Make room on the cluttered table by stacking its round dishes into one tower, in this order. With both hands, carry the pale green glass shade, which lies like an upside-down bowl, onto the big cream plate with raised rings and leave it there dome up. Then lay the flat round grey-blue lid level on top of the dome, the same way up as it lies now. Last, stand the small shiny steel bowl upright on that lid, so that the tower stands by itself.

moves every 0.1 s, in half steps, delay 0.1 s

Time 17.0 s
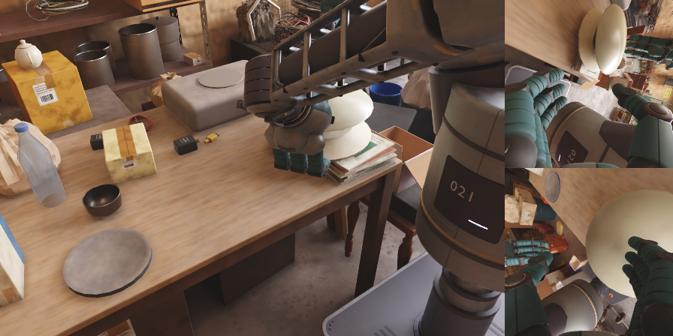C536 R539609526461578451522560577173t500398732i537600735m500599735r463599735e568441521 L529616442528564571525424560109t500570732i537433734m500432734r463433734e567501309

R409484432512478503500 L552478394499474496500e607462419
R410492430512478503500 L551478396499474496500
R410500430512478503500 L550478400501476496500
R411504428511478505500 L547478401501476498500
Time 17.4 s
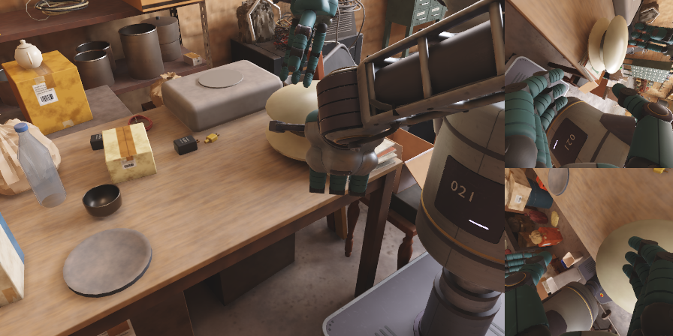C536 R520607511470582452509553585174t500397732i537600735m500600735r463600735e570435511 L539612420513565575511424564109t500570732i537433734m500432734r463433734e592491290

R410510430513476506500 L545480411501478498500e611474455
R412518429513476504500 L538484426501482498500
R414526431513478504500 L529488444501488496500
R414532431513478504500 L518490461501492496500
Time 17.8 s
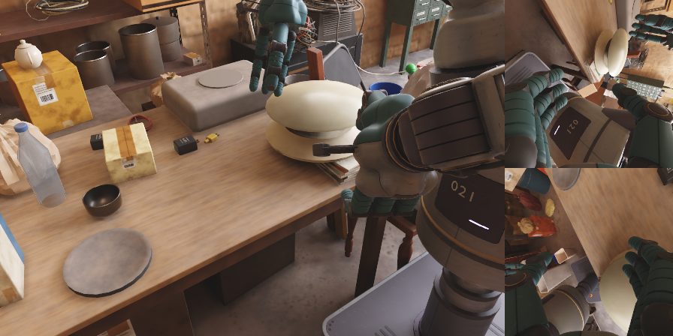C536 R501610496478586455493545589174t500397732i537600735m500600735r463600735e564436508 L548608402499565576500424565109t500570732i537433734m500432734r463432734e617483281

R416536432513476504500 L511494478501496498500
R418538432513476504500e430536496 L505496491
R418538432513476506500
R418538432513476506500
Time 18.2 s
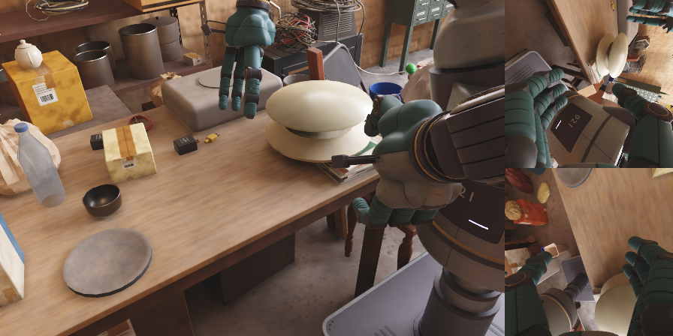C536 R484618482486590460476536590174t500397732i537600735m500600735r463600735e550442507 L550607396496565576496424564109t500570732i537433734m500432734r463432734e625481279

R418538430513476504500
R420540431513478504500
R420542431513476504500
R420542433515476504500
